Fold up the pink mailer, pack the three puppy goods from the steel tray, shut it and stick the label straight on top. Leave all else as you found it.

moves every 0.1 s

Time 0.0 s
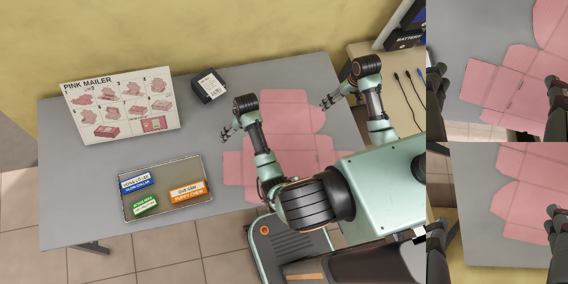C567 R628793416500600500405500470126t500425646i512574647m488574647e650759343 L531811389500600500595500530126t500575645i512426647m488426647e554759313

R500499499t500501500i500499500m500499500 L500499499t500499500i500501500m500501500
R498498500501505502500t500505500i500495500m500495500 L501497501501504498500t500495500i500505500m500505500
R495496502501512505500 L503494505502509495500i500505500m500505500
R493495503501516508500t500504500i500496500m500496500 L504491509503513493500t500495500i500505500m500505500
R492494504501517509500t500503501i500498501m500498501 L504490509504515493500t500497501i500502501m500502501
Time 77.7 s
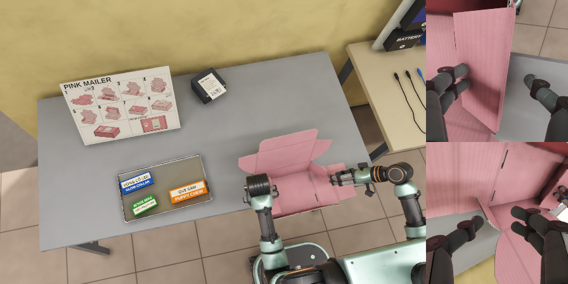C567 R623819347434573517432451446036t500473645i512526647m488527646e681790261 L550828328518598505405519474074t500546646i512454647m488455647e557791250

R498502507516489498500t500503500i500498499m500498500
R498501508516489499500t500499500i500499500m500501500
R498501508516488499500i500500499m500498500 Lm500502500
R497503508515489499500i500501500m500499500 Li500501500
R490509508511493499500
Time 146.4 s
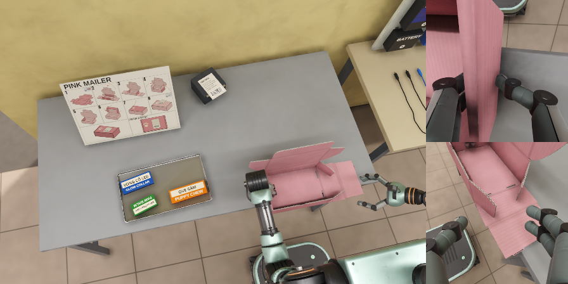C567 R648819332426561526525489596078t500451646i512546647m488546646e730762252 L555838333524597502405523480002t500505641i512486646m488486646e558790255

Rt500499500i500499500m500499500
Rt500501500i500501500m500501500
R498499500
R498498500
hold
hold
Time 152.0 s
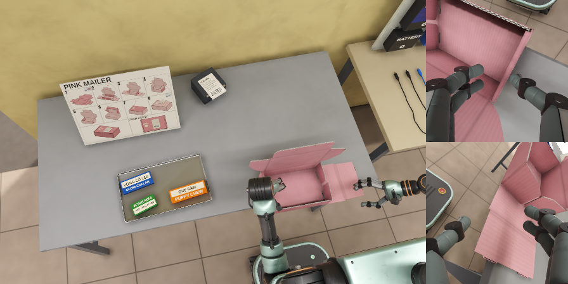C567 R651832330417555496454436562072t500455645i512544647m488544647e720774261 L558813331531593520420537452034t500526645i512474647m488475647e556791248

R508503488513490502500 L508500500494484490500
R507502489514490502500t500503500i500498500 L508500500494484490500t500499500m500501500
R507502489514490503500t500507500i500496500m500496500 L508500500493484490500
R507503489514490503500t500502500i500498500m500499499 L508500500493484490500i500501500m500501500
R506503490514490503500t500499500i500500501 L508500501494484490500
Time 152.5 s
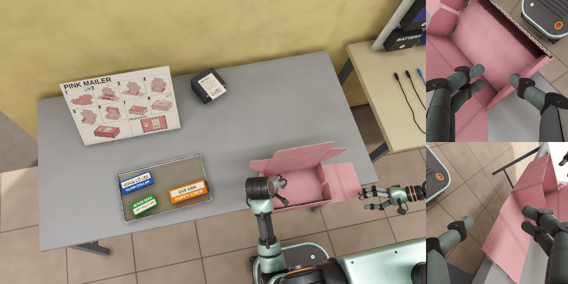C567 R655834325415553494449422535065t500459645i512541647m488542647e723771258 L563813331541589519445541428032t500525645i512476647m488476647e554791248

R506504491514490502500i500501500 L508501501494484490500t500499500i500501500m500501500
R506503491514490502500 L509501501494484490500
R505503491514490502500i500499499m500499500 L509500500493484490500i500501500m500501500
R505504492514490503500 L510500501493484490500
R504504492514490503500t500501500i500499500 L510500501494484490500t500499500i500501500m500501500
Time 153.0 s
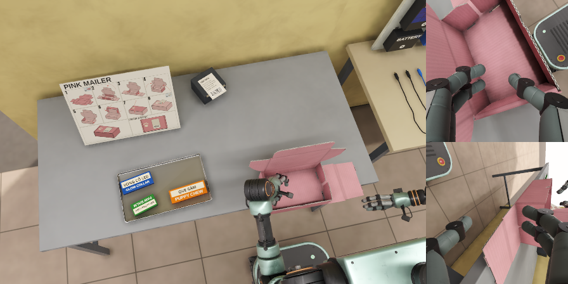C567 R658836321414551492449414504068t500457645i512541646m488542646e725770257 L568814332551583522476538411030t500524645i512477647m488477647e553791246

R504504493514490503500 L510500501494484490500i500501500
R501508494512492502500 L510500501494484490500t500498499i500502499m500502499
R495516496509495501500 L510501501493484490500t500499500i500501500m500501500
R487527497505497501500 L510501501493484490500t500498500i500502500m500502500
R479538498 L510500502494484490500t500495499i500504499m500504499
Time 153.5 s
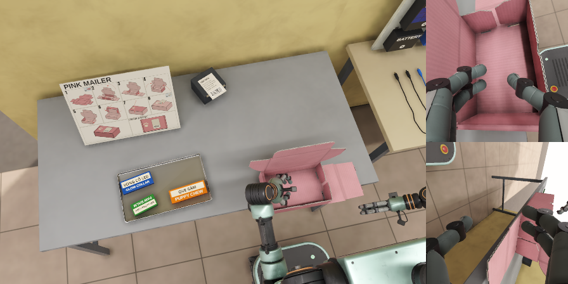C567 R655845319413549491452413484067t500458645i512541646m488541646e718774256 L574814334558577528509528404026t500522645i512479647m488478647e556791243

R473545499 L511503502494485491500t500500501i500501500m500501500
R471547500 L512507503495487492500t500501500i500499500
R472543507 L513519504496491494500
R474537517 L516536506m500499500
R481524519 L515546506t500501500
